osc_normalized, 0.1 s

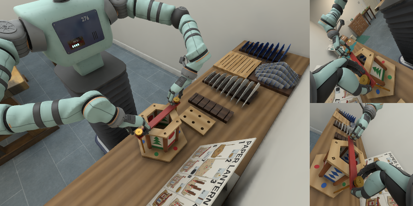R 501 -86 199, 0 0 -100, 64 76 0, 32, tips 13 17 105, 20 62 106, 5 62 106. L 499 134 201, 0 0 -100, 7 100 0, 31, tips 13 -17 105, 20 -61 105, 5 -62 105. Base. Camera 785 -234 689, -51 44 -74, 70 71 -7

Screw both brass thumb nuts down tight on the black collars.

[0.001, 0.002, 0.003, 0.005, -0.008, 0.143, 0.44, 0.000, 0.010, 0.000, 0.000, -0.010, 0.000, -0.001, -0.011, 0.001, 0.000, 0.000, 0.000, 0.000, 0.001, 0.035, 0.45, 0.000, -0.007, 0.000, 0.000, 0.008, 0.000, 0.000, 0.008, 0.000, 0.000, 0.000, 0.000]
